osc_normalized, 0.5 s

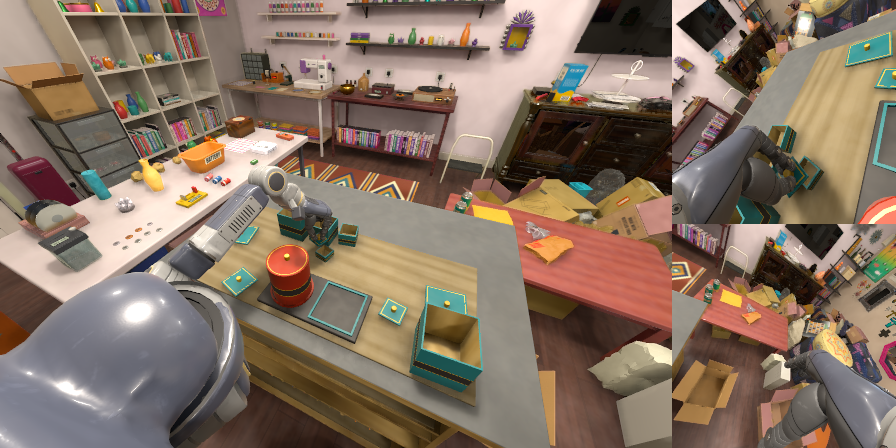R 560 -403 382, 0 0 -100, 97 -25 -1, 96, tips 15 -12 123, 21 106 124, 4 106 125, -13 107 122, -28 104 102. L 509 400 95, 0 0 -100, -91 42 0, 5, tips 15 -33 125, 23 -51 126, 6 -55 125, -10 -42 57, -22 -41 52. Base. Head 36 40. Camera 103 49 587, 62 45 -64, 58 -81 0

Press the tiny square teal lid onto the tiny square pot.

[-0.001, 0.000, 0.000, 0.000, 0.000, 0.000, -1.00, 0.000, 0.000, 0.000, 0.000, 0.000, 0.000, 0.000, 0.000, 0.000, 0.000, 0.000, 0.000, 0.000, 0.000, 0.000, 0.015, -0.055, -0.116, 0.000, 0.000, 0.017, 1.00, 0.000, 0.000, 0.000, 0.000, 0.000, 0.000, 0.000, 0.000, 0.000, 0.000, 0.000, 0.000, 0.000, 0.000, 0.000, 0.000, 0.000, 0.000, 0.000, 0.000]
